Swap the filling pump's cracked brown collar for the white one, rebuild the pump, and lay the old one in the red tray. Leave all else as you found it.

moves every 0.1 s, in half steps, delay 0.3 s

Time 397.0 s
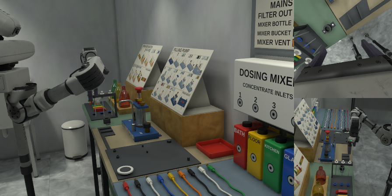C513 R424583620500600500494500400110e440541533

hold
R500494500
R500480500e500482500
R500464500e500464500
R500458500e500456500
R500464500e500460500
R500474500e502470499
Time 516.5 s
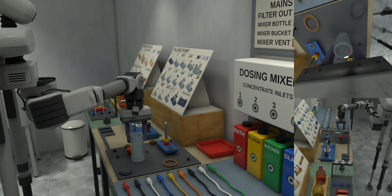C513 R484601510500600500404500470051e429549439

R510422562
R515432584
R517440600
R518442608
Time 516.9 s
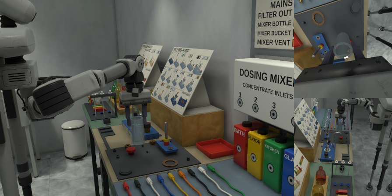C513 R485585516500600500404500470051e432541442

R518442610
R519442612e567464591
R517442613e570484596
R511450615e562484601
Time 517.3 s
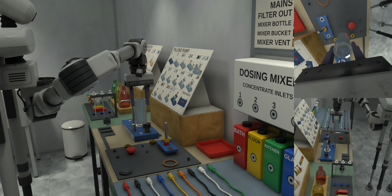C513 R488572538500600500404500470051e446530457

R502460618
R491470622e547494606
R484484621e544508605
R481498607e531504591
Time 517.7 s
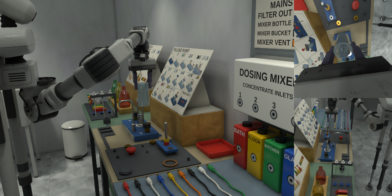C513 R492560563499600500404499471051e461524478

R479508588
R481530566
R489554546
R496578525
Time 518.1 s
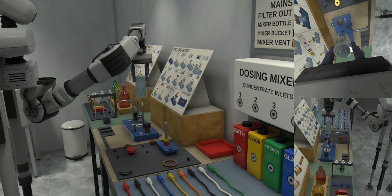C513 R488558587499600499404499470051e469523501

R499594509
R500604500
R499602498
R499580498
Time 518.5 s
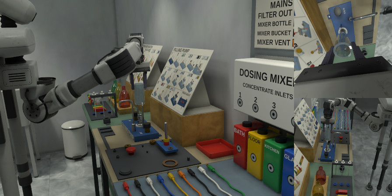C513 R486571596500600499404500471051e473526509

R500550500
R500524500
hold
hold
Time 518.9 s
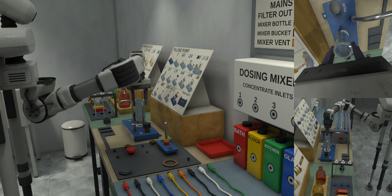C513 R486590596500600500404500470051e476535507

hold
hold
hold
hold
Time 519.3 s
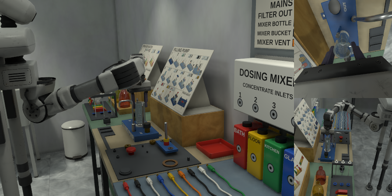C513 R486592596500600500404500470051e477537507

R500508500
R500516500
R502520499
R499518498
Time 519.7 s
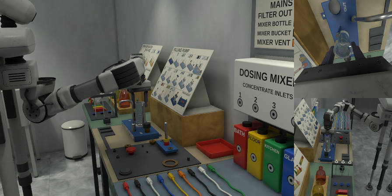C513 R486592596500600500404500470051e477537507

R499510498
hold
hold
R500502500500500500511
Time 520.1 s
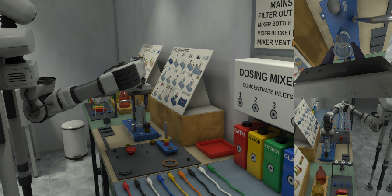C513 R486596596500600500404500470051e477539506

hold
hold
hold
hold
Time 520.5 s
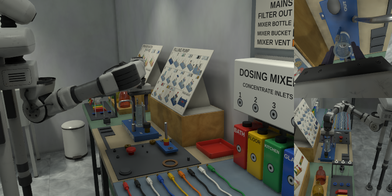C513 R486596596500600500404500470051e477539506

hold
R500486500
R500464500
R500436500
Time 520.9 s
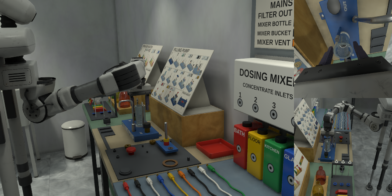C513 R486597596500600500404500470062e477539506

R500414500
R502410495500500500470
R507420483
R515444465
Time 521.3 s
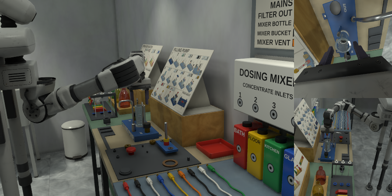C513 R486586596500600500404500471062e476535506

R523470445
R534488422
R541500402
R547508388
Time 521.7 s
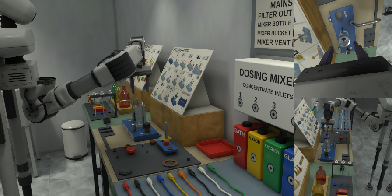C513 R488571590500600500404500471057e473528504

R548516385
R548524385
R548530385
R547534389
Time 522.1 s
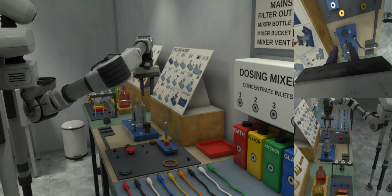C513 R497572568500600500404500471032e469531488

R545536395
R540536409
R530536430
R519536453
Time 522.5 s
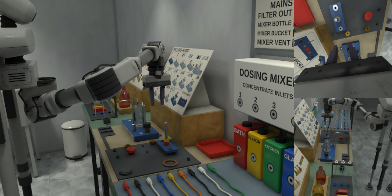C513 R507578544500600500404500471032e463538470

R510540475
R503532490
R501516497
hold
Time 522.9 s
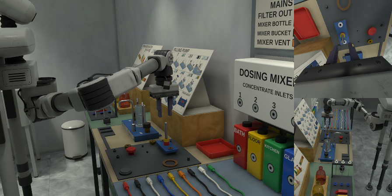C513 R513587530500600500404500471032e458544462

hold
hold
hold
hold
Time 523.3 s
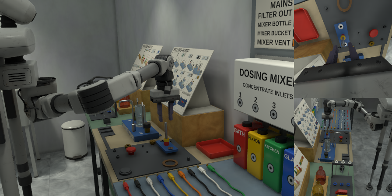C513 R513590530500600500404500471032e458546460

hold
R500514500500500500490
R500528500
R500538500500498500500
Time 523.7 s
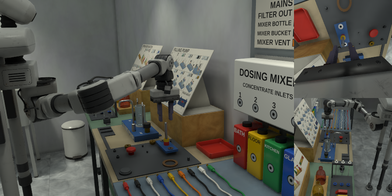C513 R513590530500600500404500471032e458546461

R500542500
R500536500
R500524500
R500512500
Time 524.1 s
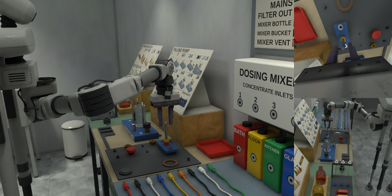C513 R513596530500600500405500470028e458548460

R500506500
hold
R500500500500500500478
hold
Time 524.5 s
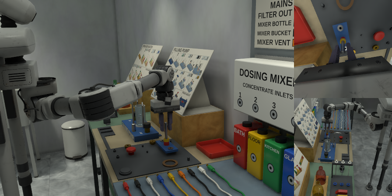C513 R513601530500600500405500470022e458551459

hold
hold
hold
hold
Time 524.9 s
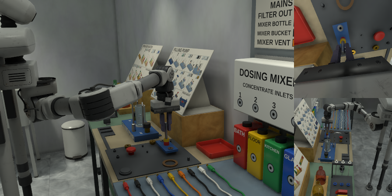C513 R513601530500600500405500470012e458551459

hold
hold
R500484500
R501466502
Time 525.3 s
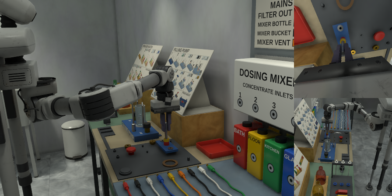C513 R513601530500600500405500470011e458551459

R498446507
R494430513
R487420528
R481422543
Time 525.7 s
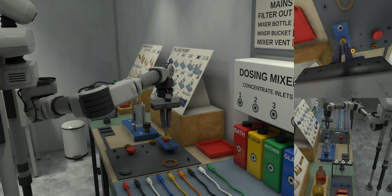C513 R513596530500600500405500470011e458549460

R477430555
R474438564
R471440568
R471440568
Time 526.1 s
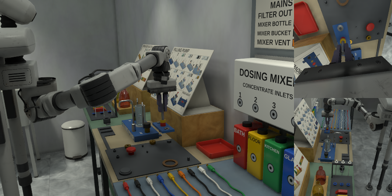C513 R510580537500600500405500470011e459541464

R471440568
R472444570
R471448572
R468454575
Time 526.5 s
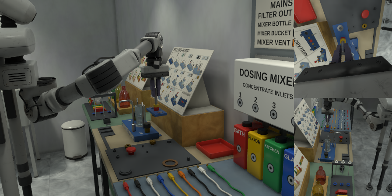C513 R504567552500600500405500470011e463532474

R465464580
R466474582
R466486582
R464494583
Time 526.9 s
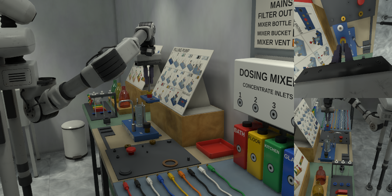C513 R498556568500600500405500470011e466525486

R468498575
R474504563e514506552
R481518547e521526539
R487530534e520530527
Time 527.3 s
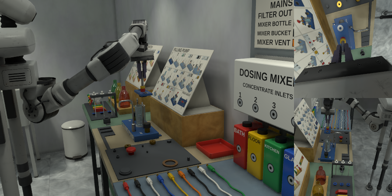C513 R490554586500600500405500470011e468521501

R490534520
R494530508
R498518501
hold
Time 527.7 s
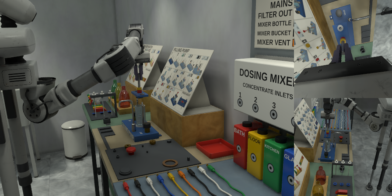C513 R486558596500600500405500470011e472524510

hold
hold
hold
hold
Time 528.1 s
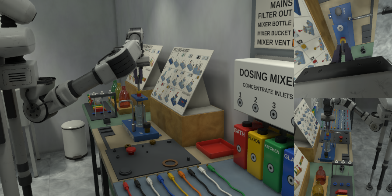C513 R486562596500600500405500470011e473526510

hold
R502506499500502500500
R502512499
R500518500
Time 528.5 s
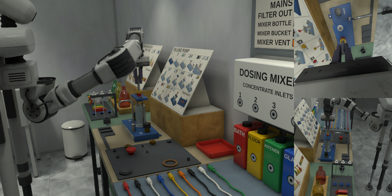C513 R486562596500600500405500470011e473526510

R500520500
R500520500
R500520500
R500518500
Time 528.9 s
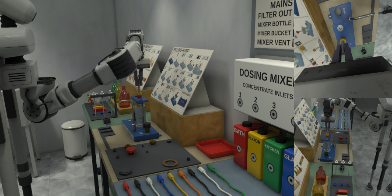C513 R486565596500600500404500471011e473527510

R499516498
hold
R500502500
hold
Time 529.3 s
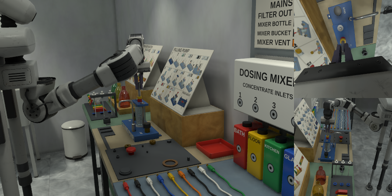C513 R486569596500600500404500471011e474529509

hold
hold
R500512500
R500526500
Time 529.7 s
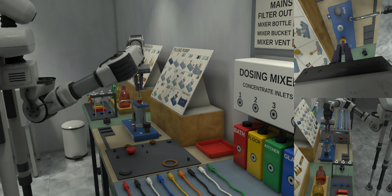C513 R486570596500600500404500471011e474530509

R500532500
R500530500
R500526500
R500518500
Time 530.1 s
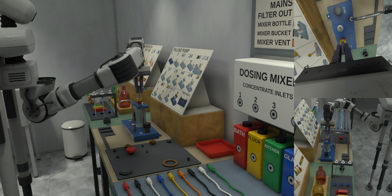C513 R486574596500600500404500471011e475531508

hold
hold
hold
R500500500500500500511
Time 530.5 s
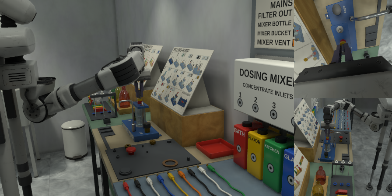C513 R486579596500600500404500471011e476534508

hold
hold
hold
hold
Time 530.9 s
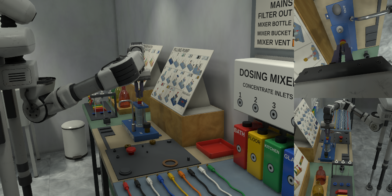C513 R486579596500600500404500471011e476534508

hold
R499492496500496500524
R499476492500490500500
R495470480500482500500
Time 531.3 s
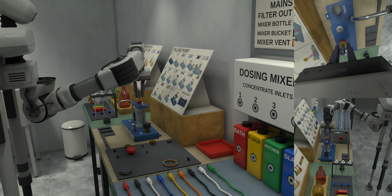C513 R486579596500600500404500471022e476534508

R491478463500476500500
R485490441500468500500
R480498420500460500500
R476504404500452500500
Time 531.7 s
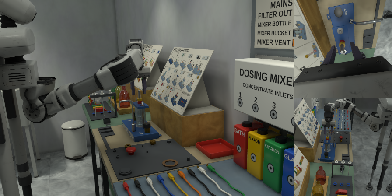C513 R485574593500600500408500461046e475533506

R476512396498444501500
R475528394498438501500e462522399
R474546399498436501500e446506396
R476564409499438503500e447518406
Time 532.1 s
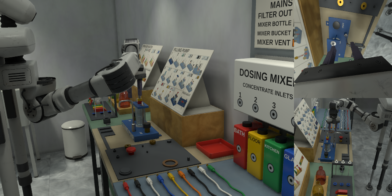C513 R481574575501600501425501434046e472536490

R481580424499440503500e462552422
R485590433499440503500e470574434
R487594439498442501500
R487590447500450500500
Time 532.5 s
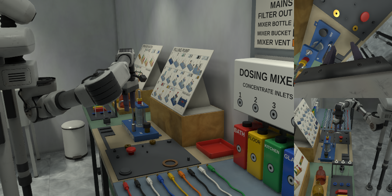C513 R476585554500600500463500407046e463541469

R489584457500460500500
R494568470500474500500
R497550486500486500500
R499532496
